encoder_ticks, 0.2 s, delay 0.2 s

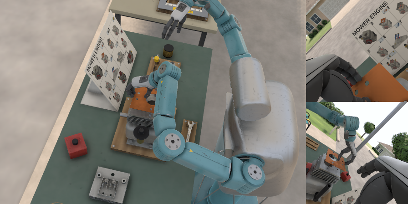R joints 81 79 -24 94 128 -89 -33, 446 -369 1127, 16 30 -94, 45 83 34, 96, tips 15 -12 123, 21 106 124, 4 106 125. L joints 117 -1 -80 85 65 -95 80, 540 -84 1021, 0 -1 -100, -100 5 0, 39, tips 15 -20 124, 21 -74 125, 4 -76 125. Torso joints 186. Base. Camera 459 779 2169, 1 -59 -81, -99 -14 9
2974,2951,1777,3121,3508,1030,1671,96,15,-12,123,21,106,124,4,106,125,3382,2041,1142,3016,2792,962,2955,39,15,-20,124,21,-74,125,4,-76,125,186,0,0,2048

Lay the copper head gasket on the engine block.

2974,2951,1777,3121,3509,1030,1671,96,15,-12,123,21,106,124,4,106,125,3366,2044,1132,3029,2780,969,2965,25,16,-32,122,21,-67,124,4,-72,124,186,0,0,2048
